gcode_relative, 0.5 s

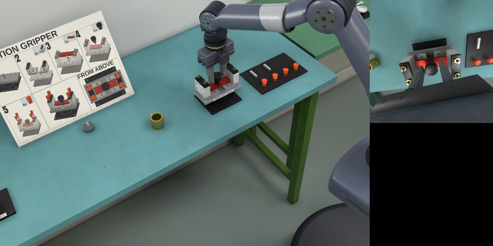R 606 189 102, 0 0 -100, -1 -100 0, 38. Base. Camera -203 880 1030, 57 -38 -73, -63 -77 -9

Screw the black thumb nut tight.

G91 G1 X0.1 Y0.0 Z0.0 A-0.1 B0.2 C-6.6 S0.3
